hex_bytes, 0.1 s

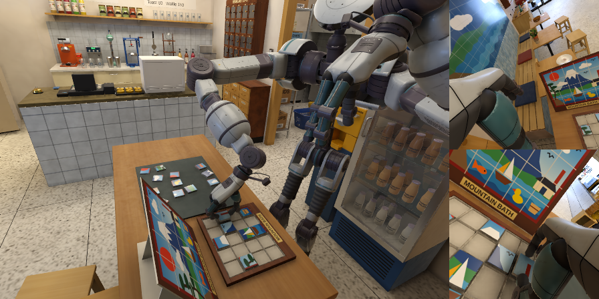R 25 634 662, 0 100 1, -92 0 -40, 23, tips 25 28 134, 25 86 136, 9 55 79. L 220 161 422, 0 100 0, 75 0 66, 119, tips 22 14 152, 30 -130 154, 6 -130 154. Base. Camera 666, 2 47 88, 100 -5 0

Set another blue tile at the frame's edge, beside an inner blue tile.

802805820800800800EFD800800800800800800800800800800800800800800800000800800800800800800800800800800800800
